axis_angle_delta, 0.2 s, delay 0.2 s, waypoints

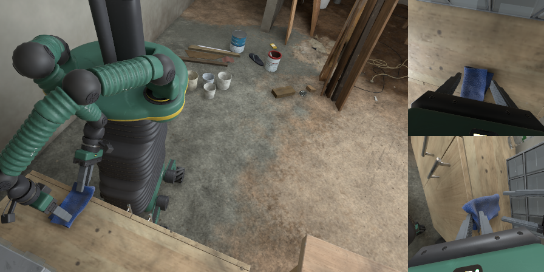R 395 -18 877, 69 -7 -72, 71 -8 70, 20. L 515 -42 902, -10 18 -98, -23 -96 -15, 80. Base. Camera 824 449 1807, -64 -6 -77, -18 98 7

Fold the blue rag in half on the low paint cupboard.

right position: 0.2 0.0 0.3; rotation: -0.06 0.88 -0.47 0.5; gripper: 2.4
left position: 0.0 0.0 -0.1; rotation: 0.04 -1.00 0.09 0.8
base: 0.0 0.0 0.0
